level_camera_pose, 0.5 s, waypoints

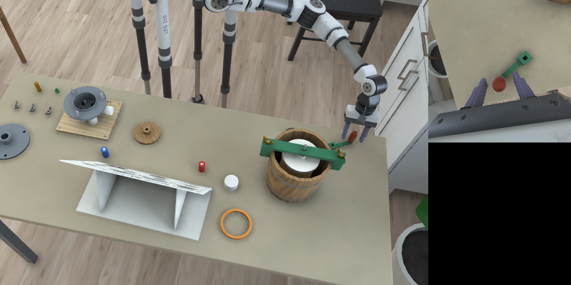R 570 1234 838, -7 95 -30, -98 0 22, 56. Base. Camera 1278, 4 84 54, 100 -4 0
R643809460493595470402500522056 B500500500

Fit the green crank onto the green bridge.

R643809459494595470402500522017
